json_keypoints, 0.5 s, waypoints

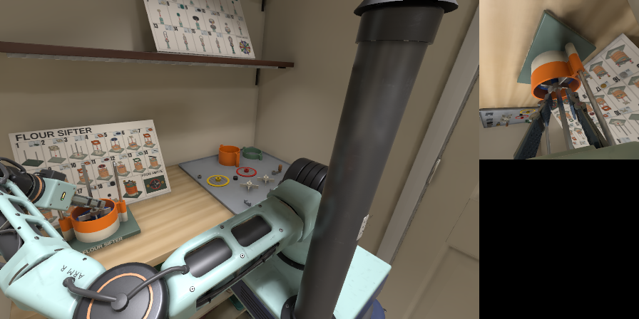R 486 354 112, 51 -53 -68, 72 69 1, 34. Base. Camera -167 374 499, 70 -59 -40, -63 -78 6
{"arm": {"points": [424.9, 417.4, 193.7, 466.9, 335.6, 112.0, 505.9, 373.0, 112.5]}, "base": [0.0, 0.0, 0.000]}

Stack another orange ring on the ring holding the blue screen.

{"arm": {"points": [427.2, 402.2, 344.0, 467.3, 321.1, 260.7, 506.9, 358.0, 261.4]}, "base": [-0.1, -0.1, 0.000]}
